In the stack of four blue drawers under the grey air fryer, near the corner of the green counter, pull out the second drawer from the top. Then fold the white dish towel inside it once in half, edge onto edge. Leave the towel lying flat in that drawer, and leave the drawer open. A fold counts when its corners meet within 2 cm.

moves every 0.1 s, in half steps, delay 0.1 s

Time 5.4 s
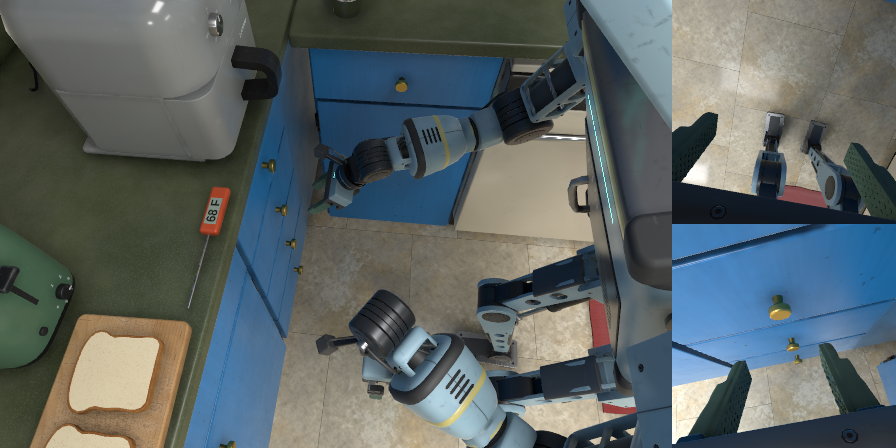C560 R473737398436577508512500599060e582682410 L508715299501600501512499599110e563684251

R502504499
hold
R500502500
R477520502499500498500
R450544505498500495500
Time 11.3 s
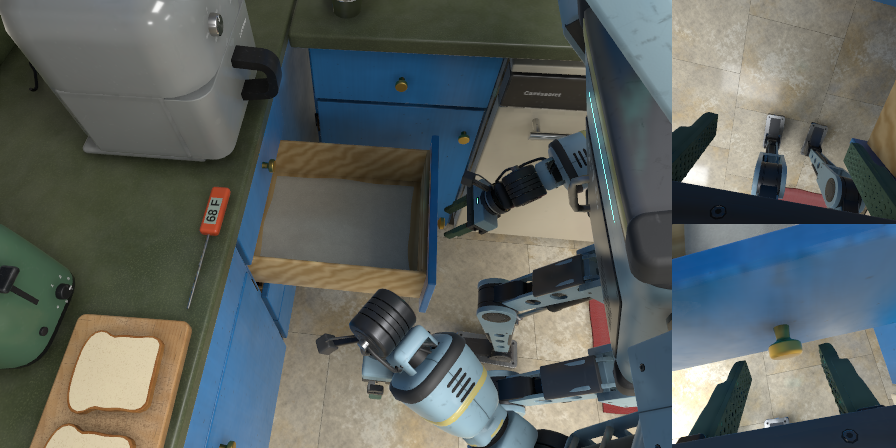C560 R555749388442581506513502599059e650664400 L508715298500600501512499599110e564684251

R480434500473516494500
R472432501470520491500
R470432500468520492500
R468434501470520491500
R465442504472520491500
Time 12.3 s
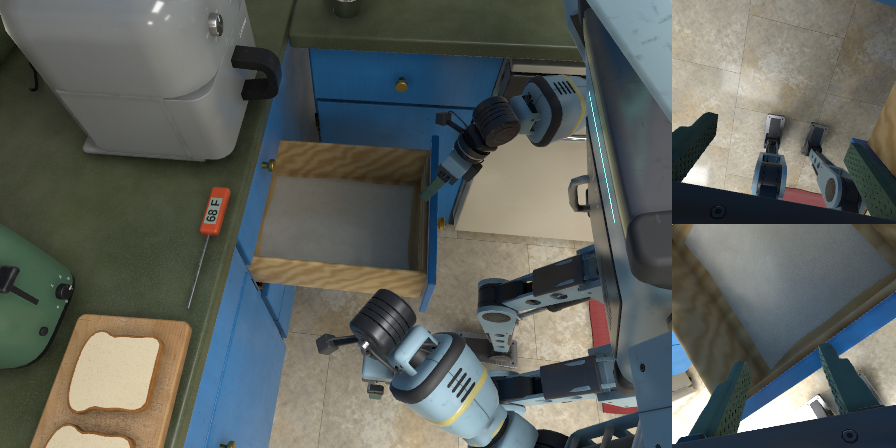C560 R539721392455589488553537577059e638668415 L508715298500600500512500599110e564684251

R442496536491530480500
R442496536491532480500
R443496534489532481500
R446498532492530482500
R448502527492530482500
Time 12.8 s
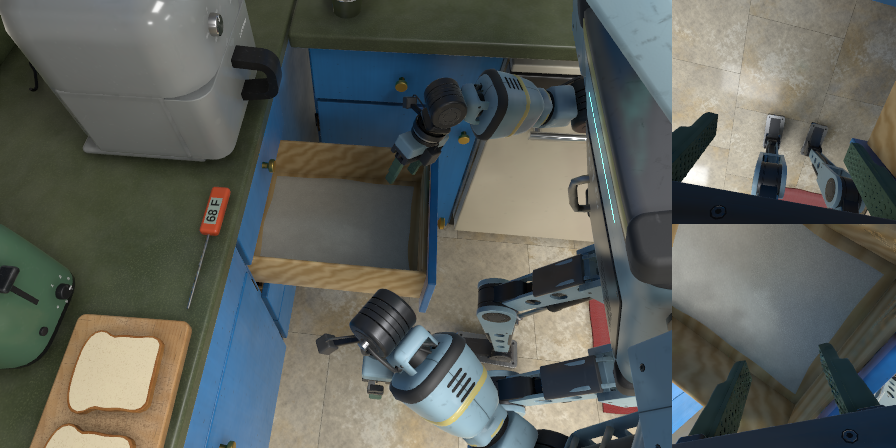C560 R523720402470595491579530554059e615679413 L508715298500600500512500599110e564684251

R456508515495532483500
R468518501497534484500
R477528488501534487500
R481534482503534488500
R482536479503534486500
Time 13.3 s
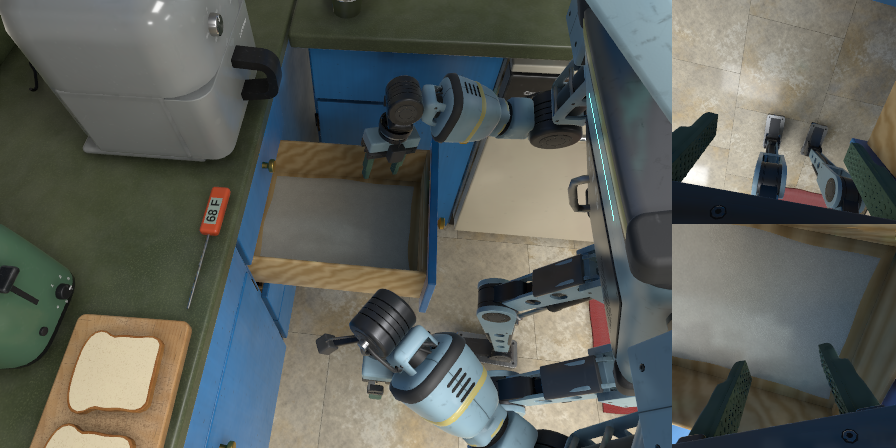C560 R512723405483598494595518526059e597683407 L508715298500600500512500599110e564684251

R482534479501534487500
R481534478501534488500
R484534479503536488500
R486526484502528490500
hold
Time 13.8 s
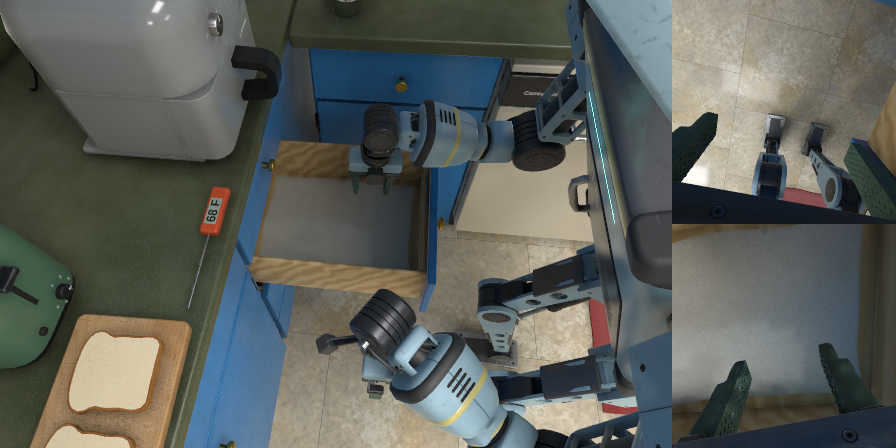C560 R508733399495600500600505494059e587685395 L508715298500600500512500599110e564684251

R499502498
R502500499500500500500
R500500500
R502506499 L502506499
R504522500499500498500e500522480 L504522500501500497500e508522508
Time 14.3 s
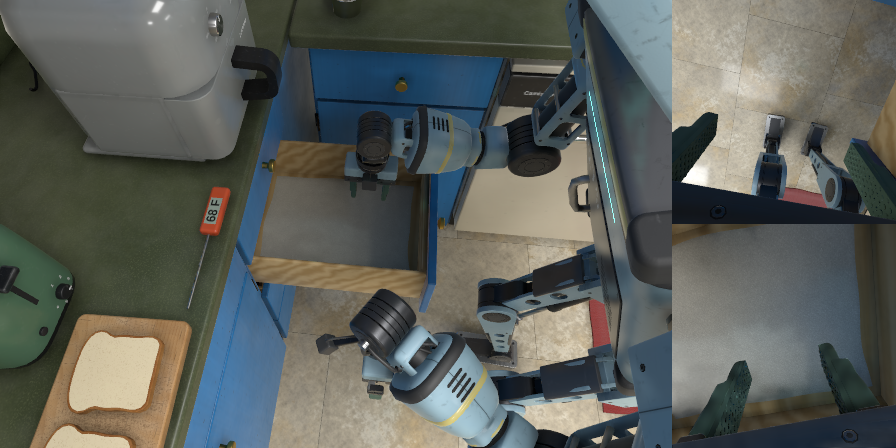C560 R507735398497600501599503488059e585685393 L508715298500600500512499599110e564684251

R506542499e499544463 L506540499e510544513
R506552499e497554458 L504552500499500498500e510554513
R498548501e493548459 L498548501e499548503
R496542502e491544465 L496542502e492544492
R496536500e490542467 L496536500e489542490
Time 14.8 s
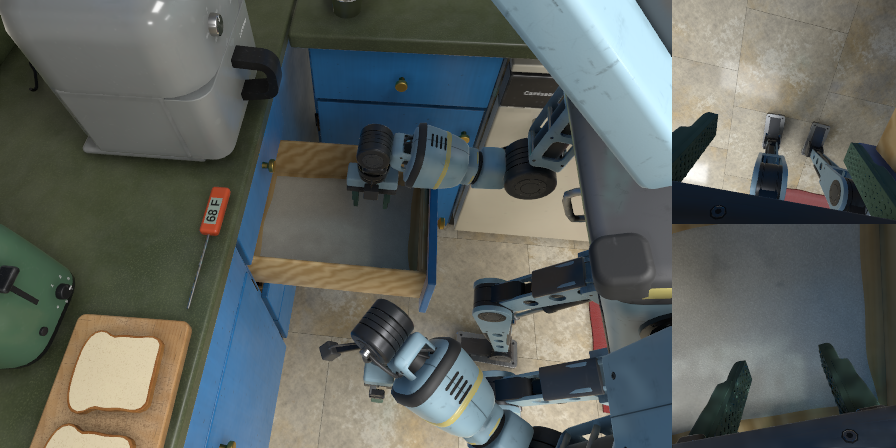C560 R508746398498600500599502488059e585695385 L509726298502600501512499599110e566694253

R496530500e489540465 L496530500501500502500e490540491
R496520500501500502500e487534464 L496520500e489536496
R494506501e490516472
R496498502e494502485 L498498501
hold
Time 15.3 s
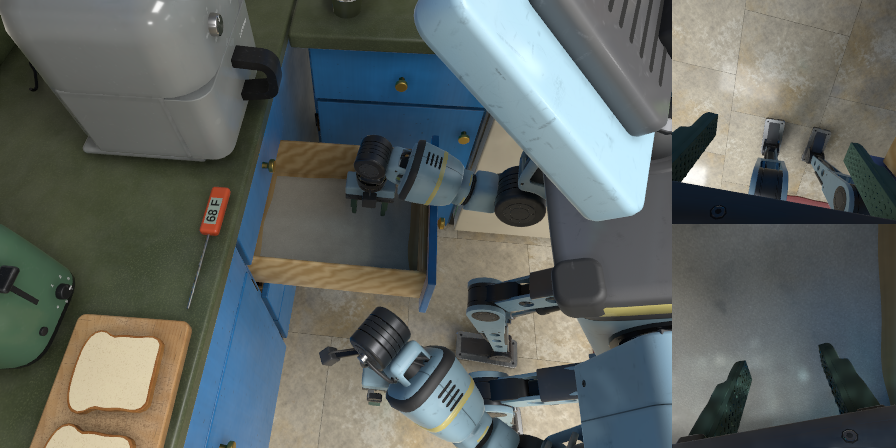C560 R507752398497600500599503488059e582704376 L508732298501600501512499599110e563704251

hold
hold
R480522500501500497520 L500502500
R460544498
R452550499499498498500
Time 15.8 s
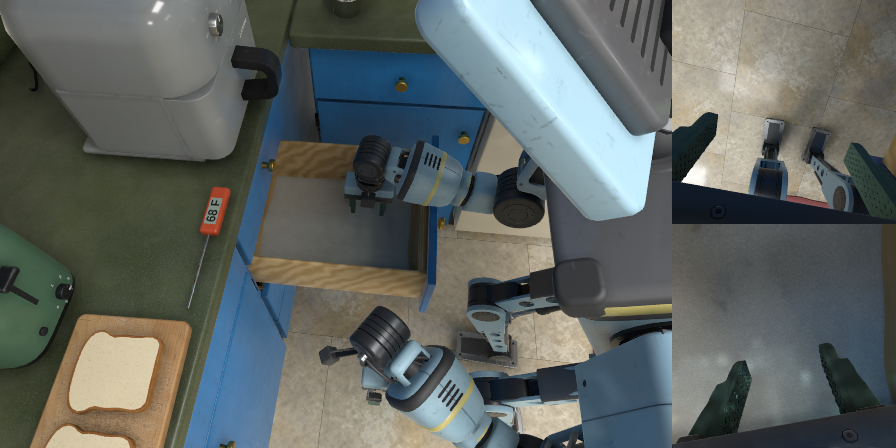C560 R505754398498600501599502488066e580704376 L508732298501600501512499599110e563703251

R456548500499498498500
R465542500499500498500
R476538500
R488532499500500500500
R497528499
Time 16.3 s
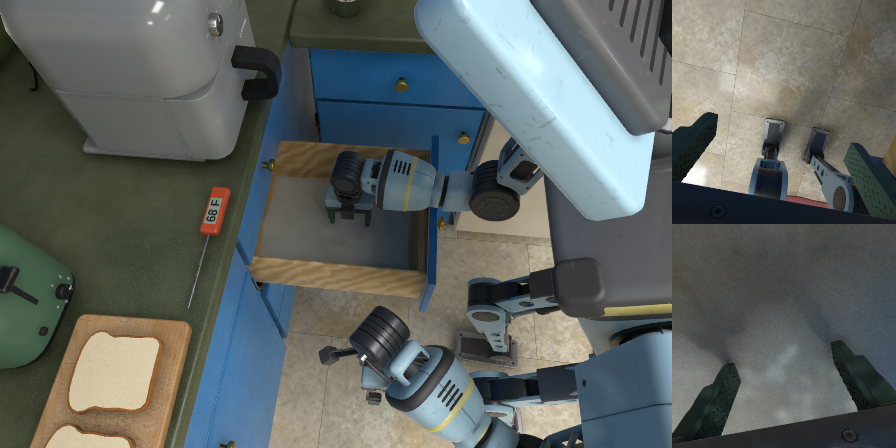C560 R495766398500600500599500488079e569702379 L508732298501600501512499599110e563703251

R500516500
hold
hold
R500508500
R498506501
R487504499
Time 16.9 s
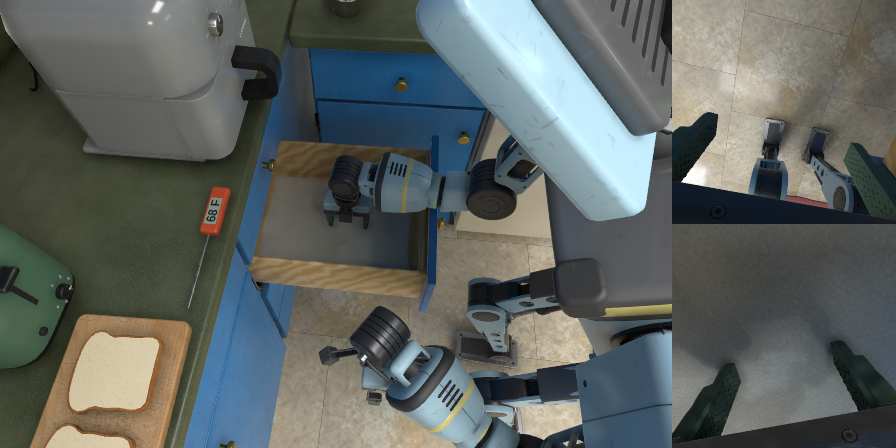C560 R494769397500600500599500489079e567701379 L508732298501600501512499599110e563703251

R475504498
R468504497
R468504497
R468504497
R471502498
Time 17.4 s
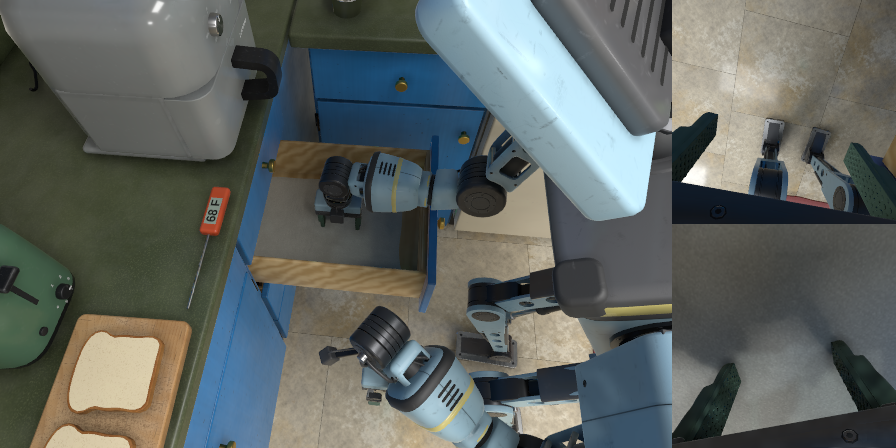C560 R488769397500600500599500489079e561699380 L508732298501600501512499599110e563703251

R487484499
R511466504500500500490
R537462510501500502478
R558470514
R573478518
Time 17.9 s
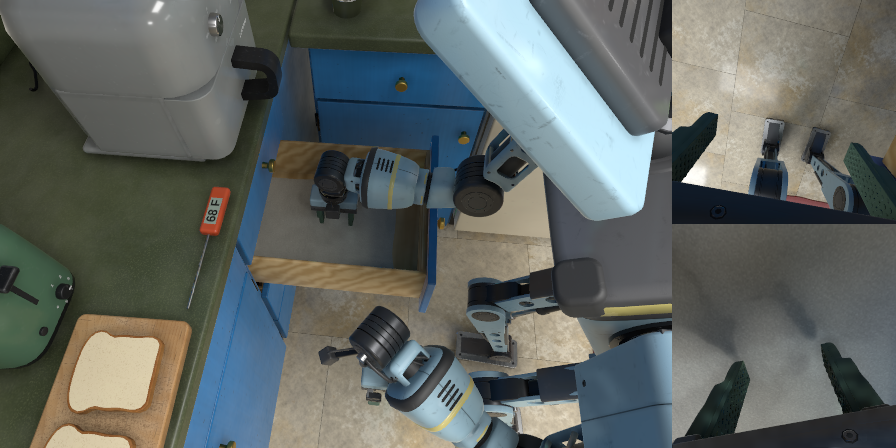C560 R490762398499600501599501488057e566701379 L508732298501600501512499599110e563703251

R584482522501500502500
R589484524e586516502
R588484522
R587482523498500501500
R582484523
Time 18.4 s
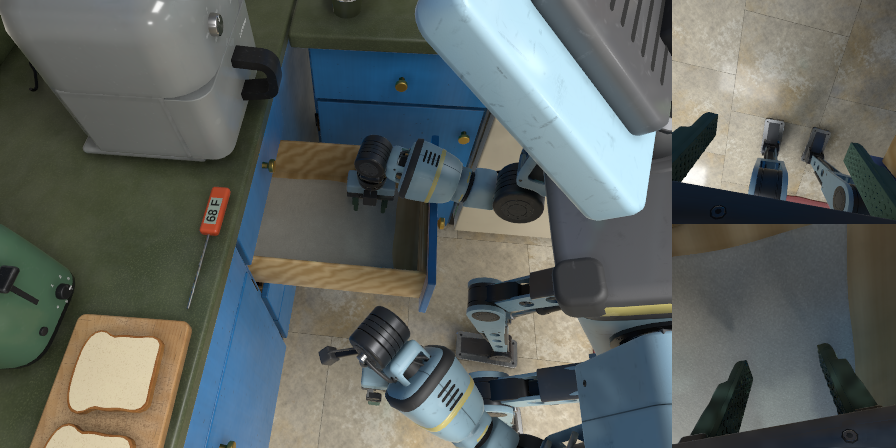C560 R510758403498600501599502488057e584704379 L508732298501600501512499599110e563703251

R551490512500500500500
R517498504
hold
hold
hold
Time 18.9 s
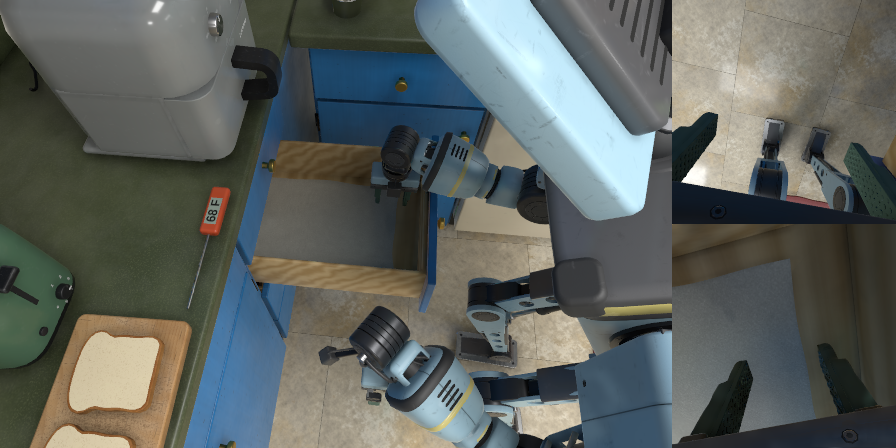C560 R522755406497600500599503488057e594705378 L508732298501600501512499599110e563703251

R500502500e502494504 L500494500501500502500e502494499
Re503486503 L497484499e500484500
Re503478501 L497476499e501476502
Re502476499 L500478500e502476504
R500500500 L503486501e503482503
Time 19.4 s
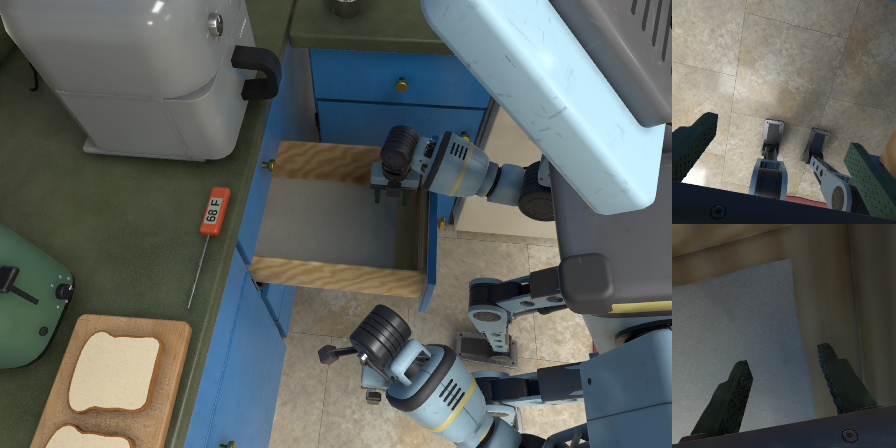C560 R521755406497600500599503488057e594702379 L507729298500600501512499599110e563701251

hold
hold
hold
L500500500
hold
R500506500
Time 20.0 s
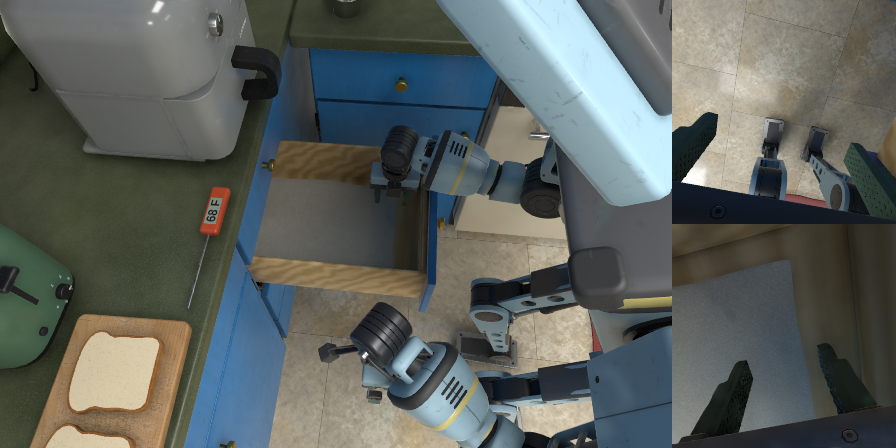C560 R522755406498600500599502488057e594700379 L508727298500600501512499599110e564698251

R500528500
R502550499
R500552500501500502500
R500544500
R500534500
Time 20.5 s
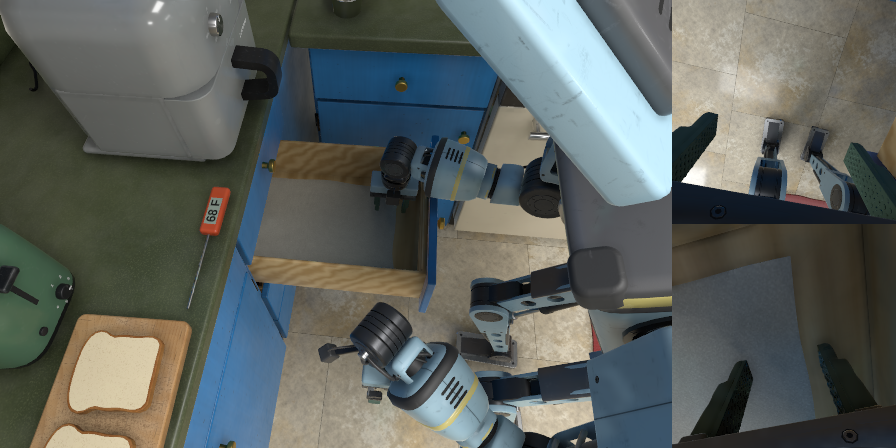C560 R522765406497600501599503488057e594700379 L508727298500600501512499599110e564698251

R500526500
hold
hold
R500506500500500500491
R498504501
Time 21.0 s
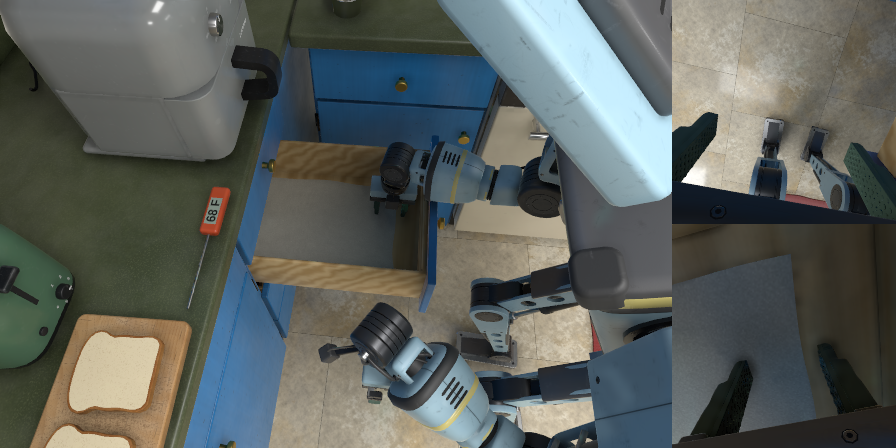C560 R522769406498600500599503488057e593700379 L508727298500600501512499599110e564698251

R492502501501500502487
R492502501
R492502501500500500490
R492502501
R492504501500500500490
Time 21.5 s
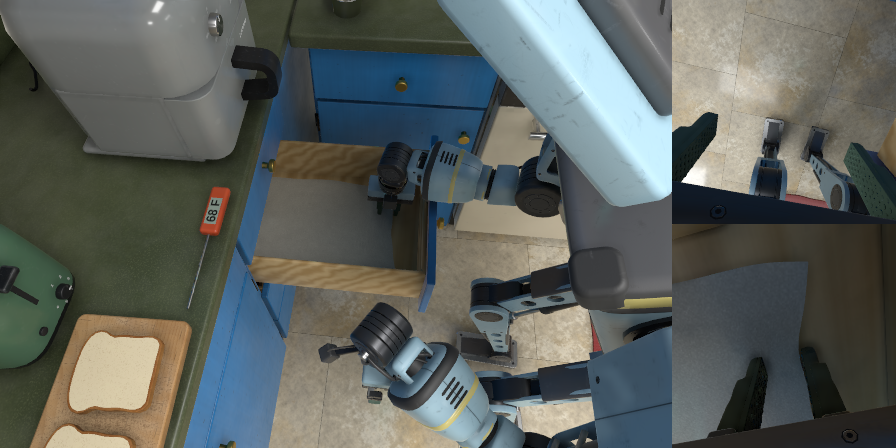C560 R520769407497600501599503488031e592700379 L508727298500600501512499599110e564698251

R492504501500500500490
R492504501500500500490
R492504501500500500490
R494504501500500500492
R492504501500500500492
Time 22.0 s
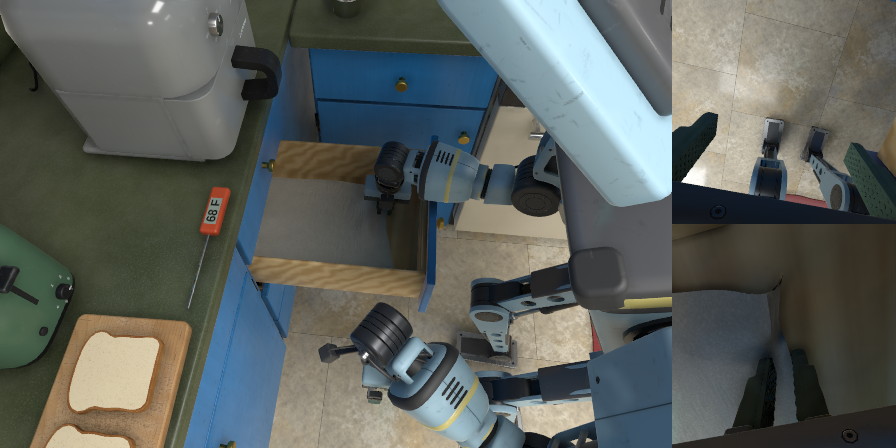C560 R518769407497600501599503488012e590700380 L508727298500600501512499599110e564698251

R492506501500500500495
R496504500499500498495
hold
R500502500
R500498500
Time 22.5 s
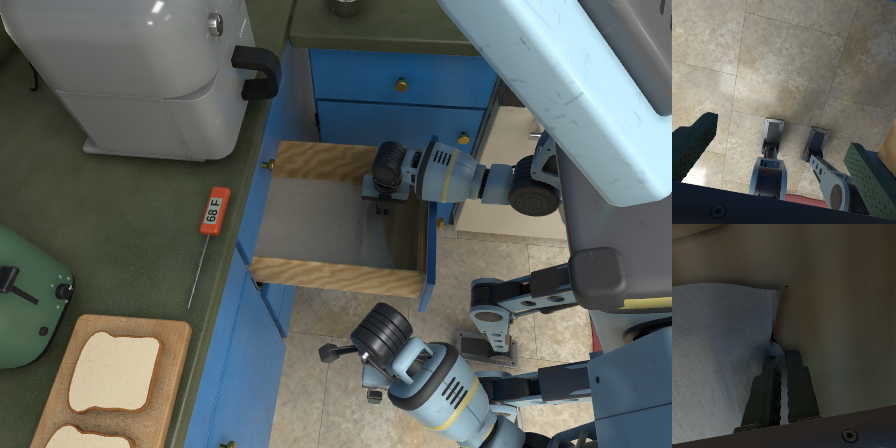C560 R517768407497600501599503488007e589700380 L508727298500600501512499599110e564698251

R498496501
R496492502500500500490
R496484502
R496480502
hold
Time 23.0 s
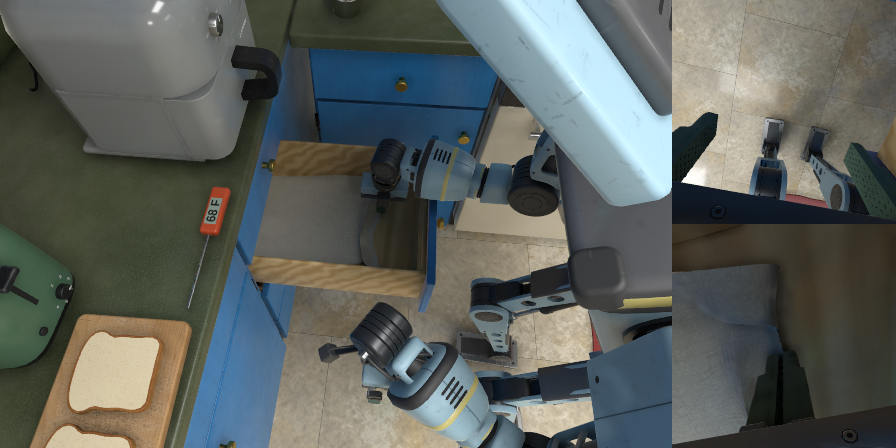C560 R516766407497600501599503488002e589700380 L508727298500600501512499599110e564698251

R497496499
hold
hold
hold
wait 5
R513500494499498494500
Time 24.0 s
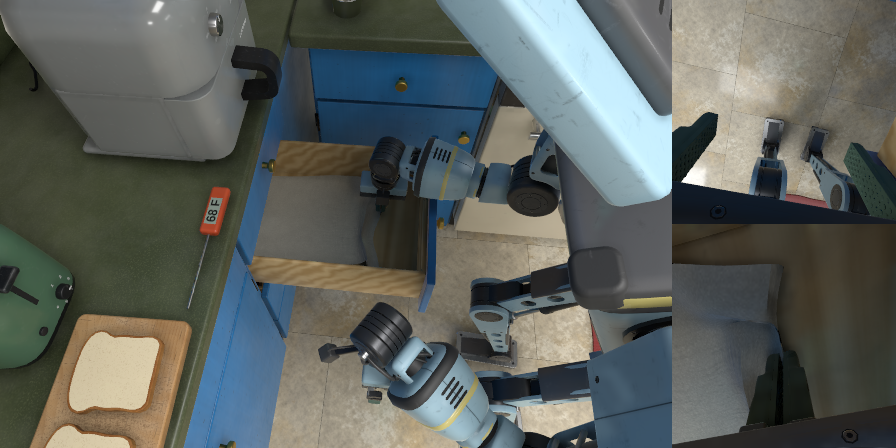C560 R515764407497600501599503488002e588700380 L508727298500600501512499599110e564698251

R525500487498498486500
R530500483497500484500
R530500483497502484500
R531502482499500483500
R528502483499500483500
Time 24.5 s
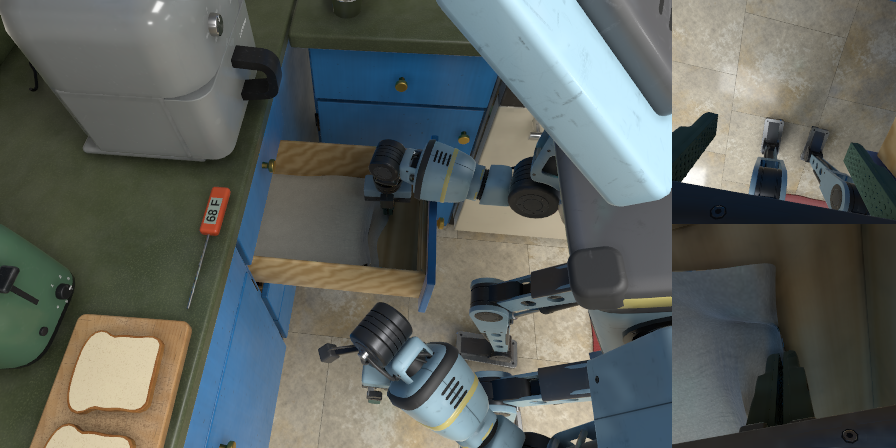C560 R521764404508600499599492488002e589700379 L508727298500600501512499599110e564698251

R518500490
R505498498498500496500
hold
hold
hold
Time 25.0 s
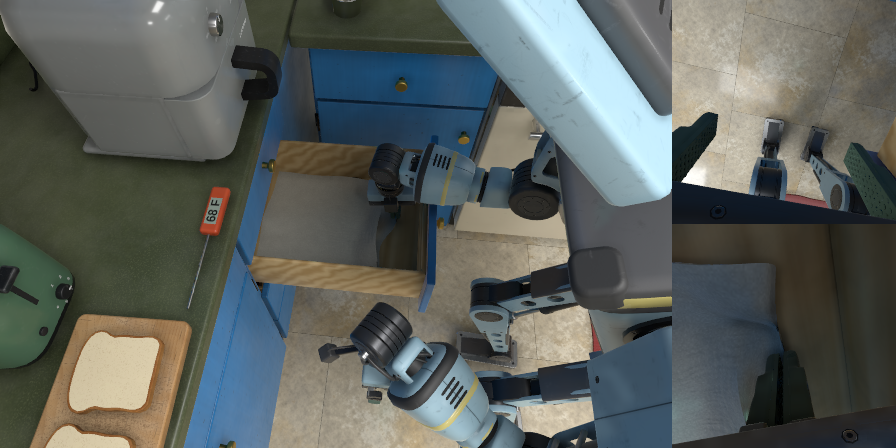C560 R525764401516599498598484489002e588700378 L508727298500600501512499599110e564698251

hold
hold
hold
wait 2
R498498501
R497478503495502504500
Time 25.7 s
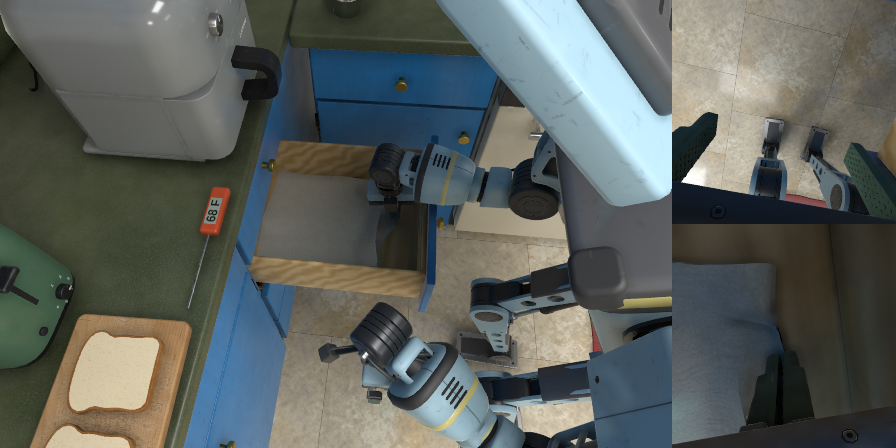C560 R525764402515599498598484489002e588700378 L508727298500600501512499599110e564698251

R493458505491506510500
R492450506489506514500e510500502
R490446507489506514500e508500503
R490446507491506515500e506500499
R488448503491506515500
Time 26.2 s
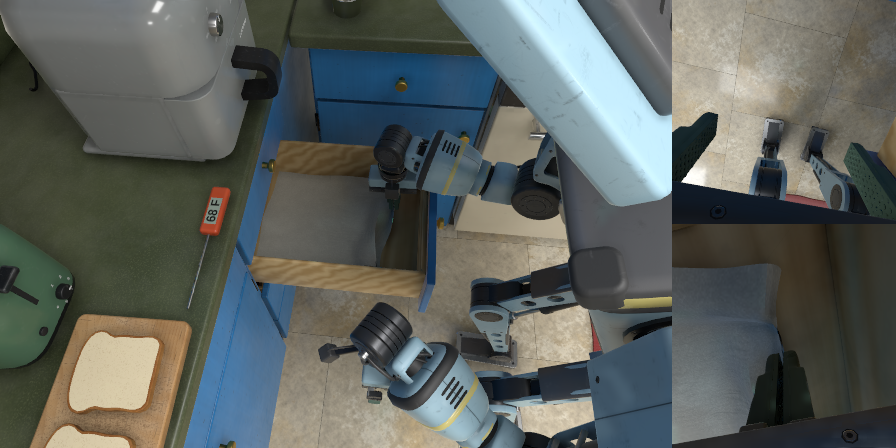C560 R523754403506599490599493485002e590700378 L508727298500600501512499599110e564698251

R489448505492506517500
R489450505493506518500
R495470502494504511500
hold
R498500501
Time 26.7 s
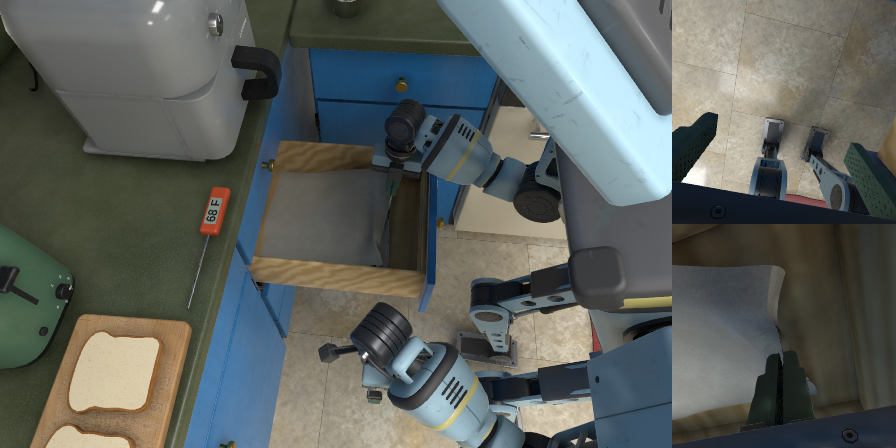C560 R521741404491598484598505480002e592699376 L508727298500600501512499599110e564698251

R498500501
hold
hold
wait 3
R476506506505502502500
R453512512511502504500
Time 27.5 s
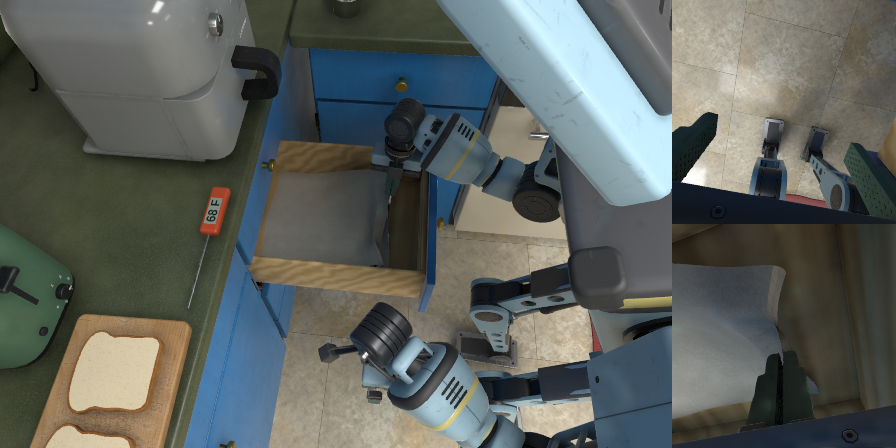C560 R520741404491598483598505480002e591699376 L508727298500600501512499599110e564698251

R442512512510502502500 L500500500
R441508510507502501500
R441500506504502498500
R444496503501504497500
R444494501500504496500
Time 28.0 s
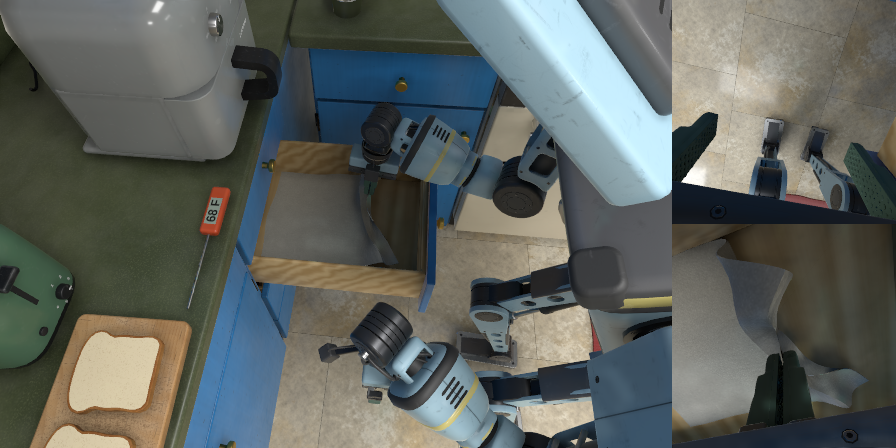C560 R506744407490599490598507479002e580699379 L508727298500600501512499599110e564698251

R443494499500504496500
R443492499500504496500
R447492499500504496500
R467494499
hold
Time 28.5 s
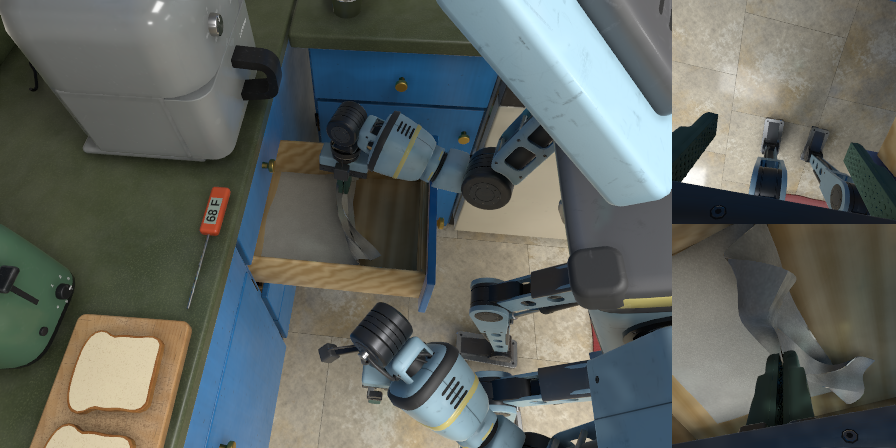C560 R491742407495599490597503475002e564695382 L508727298500600501512499599110e564698251

hold
hold
hold
hold
R500500500
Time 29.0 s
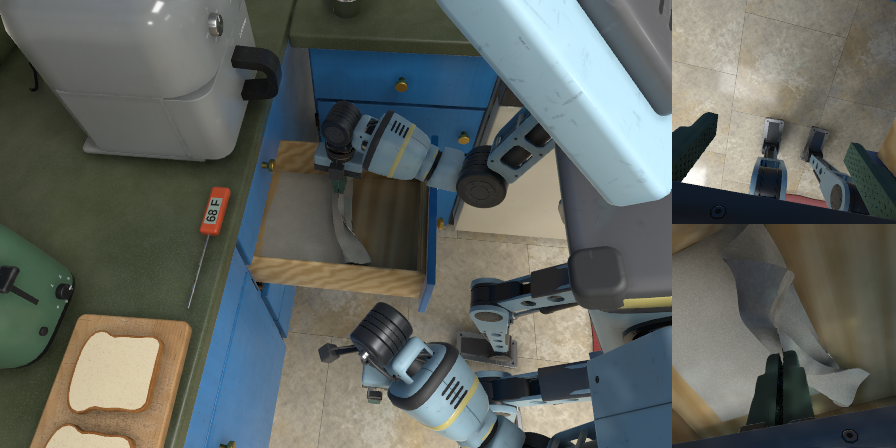C560 R489742407495599491597503475002e563694382 L508727298500600501512499599110e564698251

hold
hold
hold
hold
hold
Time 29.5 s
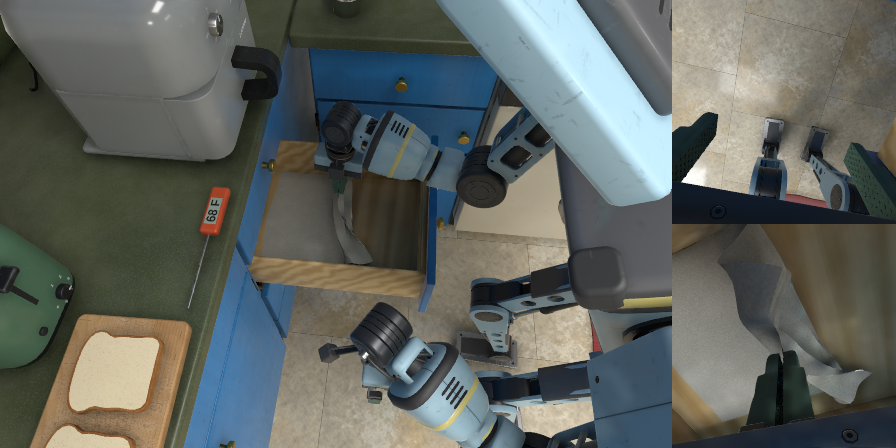C560 R489742407495599490597503475002e563694382 L508727298500600501512499599110e564698251

hold
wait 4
R470502500507504512500
R438506503516508526500
R428510505516510532500
R433514507513508534500
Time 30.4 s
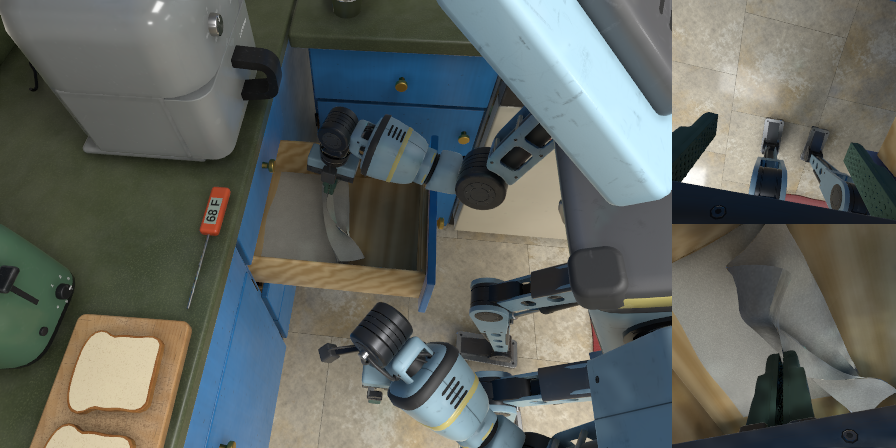C560 R481743407483599498595516472002e562694381 L508727298500600501512499599110e564698251

R438522512509506535500
R441528515507504536500
R443530519505504537500
R444530518503502538500
R447532519504502535500
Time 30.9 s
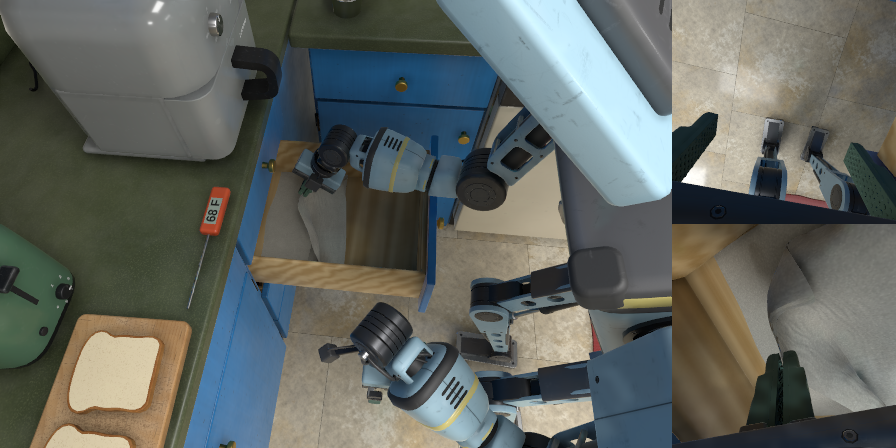C560 R464749410453588506583547470002e562694380 L508727298500600501512499599110e564698251

R449536518505502531500
R449542518506500524500
R454544516508498518500
R474528509
R493510503502500504500
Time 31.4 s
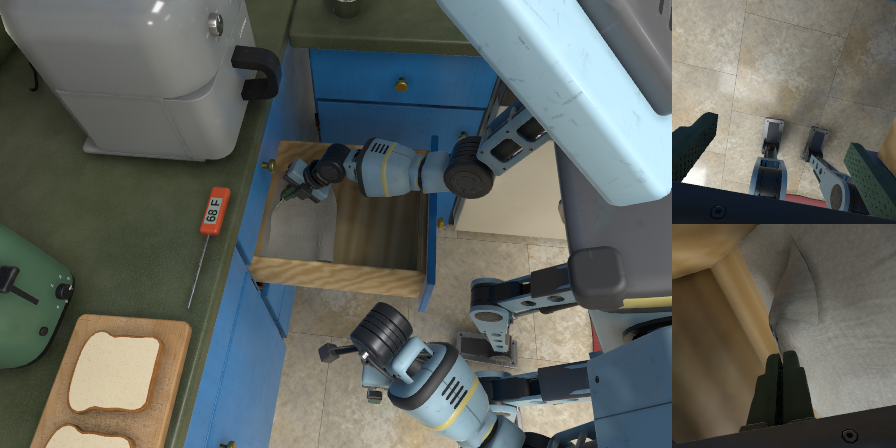C560 R451760415434575510571566473002e556692386 L508727298500600501512499599110e564698251

hold
hold
hold
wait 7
R496500506500496500500
R490500513503494501500
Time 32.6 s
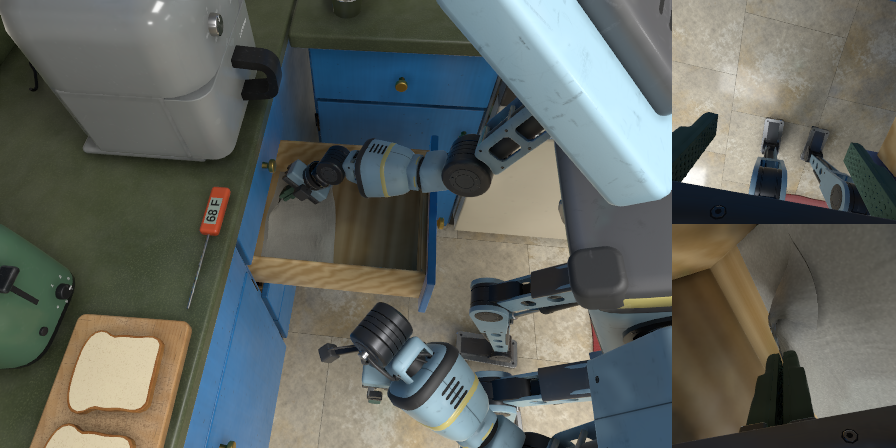C560 R451760415434574510570566473002e555691387 L508727298500600501512499599110e564698251

R490498517504494500500
R491500515502494499500
hold
hold
hold
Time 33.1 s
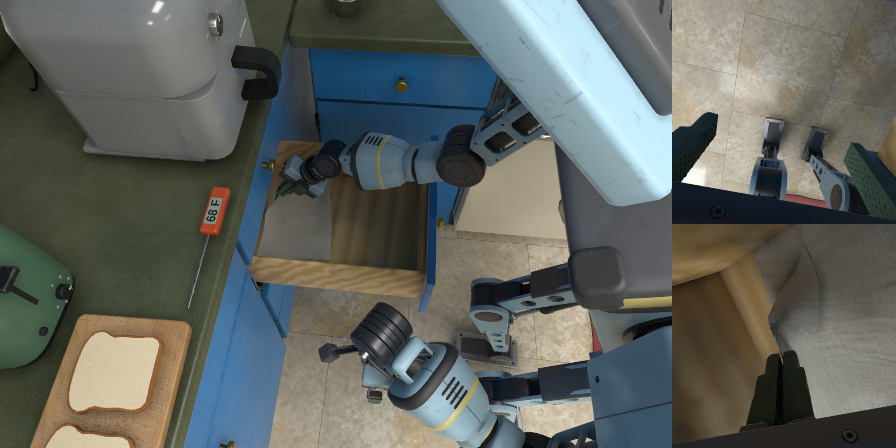C560 R449760418434574508572566477002e553690392 L508727298500600501512499599110e564698251

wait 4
R500498500503500501540
R500496500503500501540
R500496500500500500540
R502498499500500500528
hold
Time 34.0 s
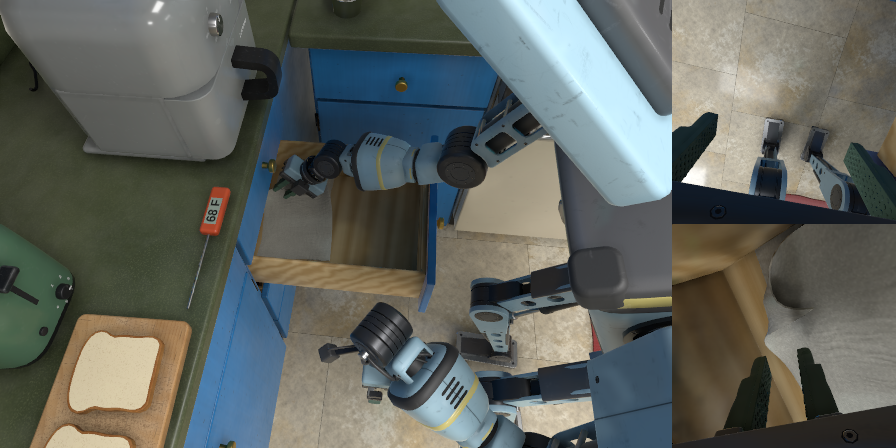C560 R449760418433574508571567478031e553690391 L508727298500600501512499599110e564698251

R502500499
hold
R500498500
hold
hold
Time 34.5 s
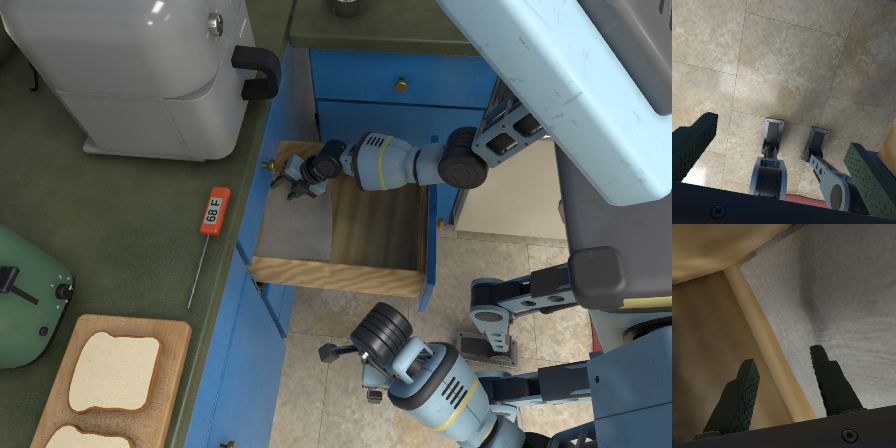C560 R449759418433574509571567478045e554690391 L508727298500600501512499599110e564698251

hold
R524482494499498498500
R550464489500496496500e565530484
R565460484503496492500
R568462486503496488500
R573468483501494482500
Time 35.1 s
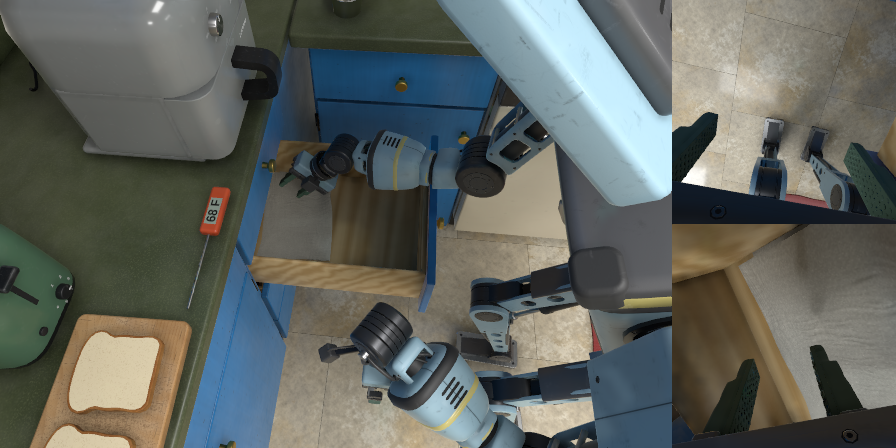C560 R458753416436576508574564480045e565695388 L508727298500600501512499599110e564698251

R580470483501492478500
R584470483502492475500
R579472485503494477500
R549484492502496484500
R518494496
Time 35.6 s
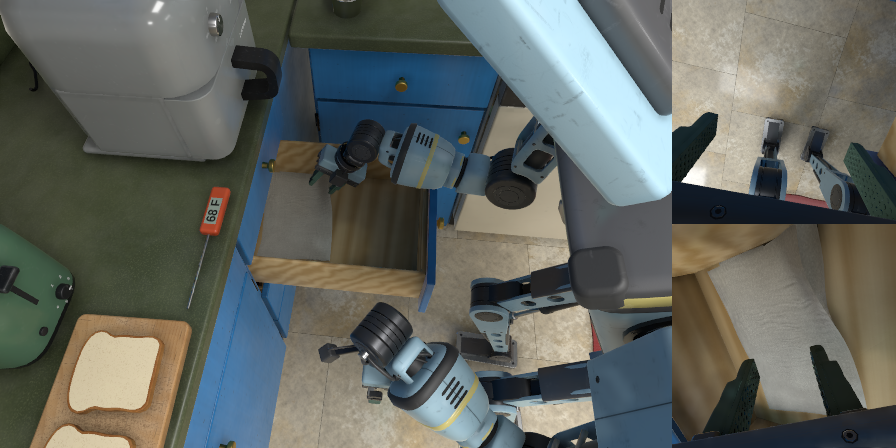C560 R479744412451587506586549486045e579699383 L508727298500600501512499599110e564698251

hold
hold
R487522495500500500460
R474542490500498500460
R468548486500496500460
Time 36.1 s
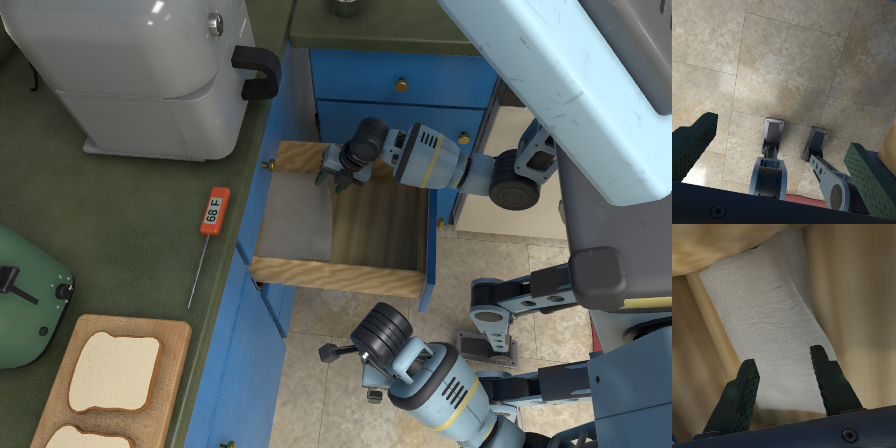C560 R480745411453588506587547487040e579699383 L508727298500600501512499599110e564698251

R468546488
R471546489503498501500
R471546489503498501500
R479540492
R487530495
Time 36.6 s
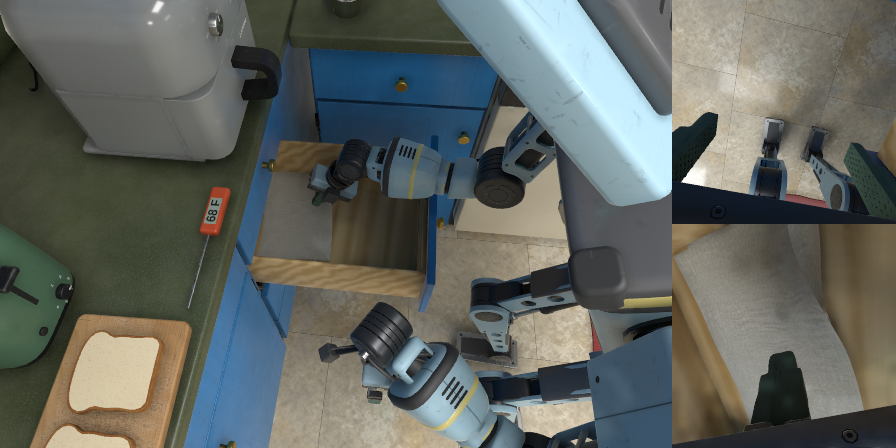C560 R472759407453588506588547490000e571697383 L508727298500600501512499599110e564698251

R494526496
R497524497
R497524499
R496522500
R497514499
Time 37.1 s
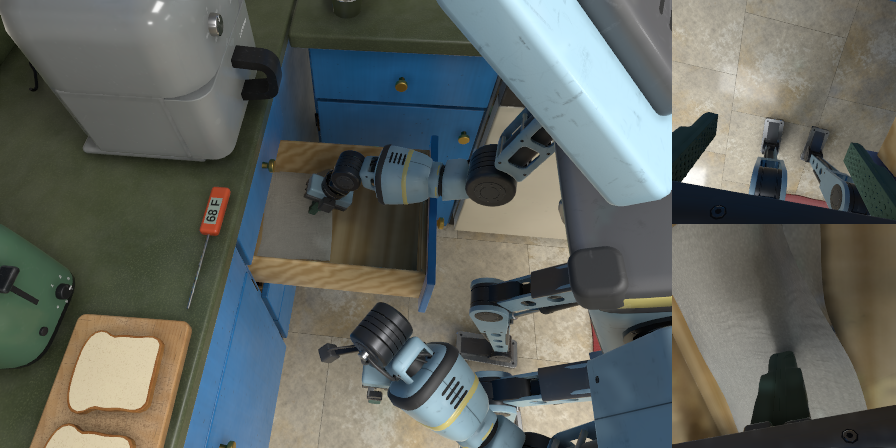C560 R470766406453588506588547490000e567696384 L508727298500600501512499599110e564698251

hold
hold
hold
R501502493
R500502485
R501502478
